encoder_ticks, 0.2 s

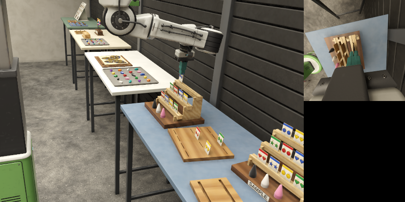R joints 11 78 -95 103 77 -81 4, 776 329 215, 0 12 -99, 100 -1 0, 1. Torso joints 590. Base. Camera 50 -1043 671, 35 86 -38, 93 -36 5
2172,2934,964,3221,2920,1130,2089,1,590,0,0,2048

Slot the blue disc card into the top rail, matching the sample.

2173,2928,959,3219,2913,1134,2087,0,590,0,0,2048
